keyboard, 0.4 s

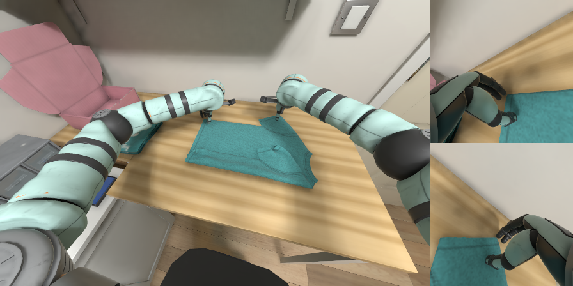R 259 412 505, 2 100 4, 46 -4 89, 36, tips 13 15 105, 18 63 105, 3 64 105. L -59 412 499, -3 100 4, 45 4 -89, 36, tips 12 -15 105, 18 -63 105, 3 -64 106. Base. Camera 442, -4 76 65, 100 5 0

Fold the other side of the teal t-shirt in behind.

R> a1 f11 s2 k1 L> d1 f11 s2 k1 l1 x1
